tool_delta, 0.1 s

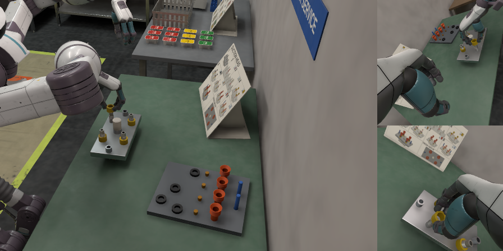R -266 829 1244, 1 100 0, 100 -1 -3, 21, tips 21 35 153, 34 76 155, 8 77 154. L -256 678 1570, 0 100 0, -62 0 78, 50, tips 21 -23 153, 30 -93 155, 6 -94 154. Base. Camera 981, 4 59 81, 100 -6 0

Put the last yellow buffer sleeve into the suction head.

R500501508500500500485t501516496i498491498m500494498 L500500500500500500499t500500500i500500500m500500500 B500500500
